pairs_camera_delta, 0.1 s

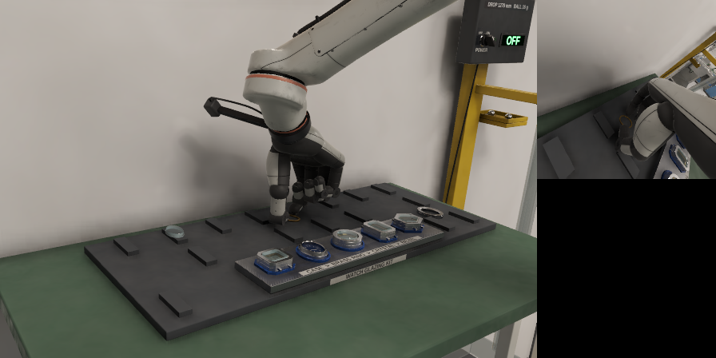R 38 71 975, -6 95 30, 45 -25 86, 14, tips 24 42 154, 25 91 156, 9 62 106, -14 57 94, -31 55 84. Base. Camera 370, 5 -95 -30

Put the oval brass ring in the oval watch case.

position x=+0 y=+1 z=+0 grip=-1 thumb thumb_x=+0 thumb_y=+3 thumb_z=+0 index index_x=+0 index_y=-2 index_z=+0 middle middle_x=+0 middle_y=+0 middle_z=+0 ring ring_x=+0 ring_y=+0 ring_z=-1 little little_x=+1 little_y=+0 little_z=+0 | base forward=+0 left=+0 turn_left=+0.0
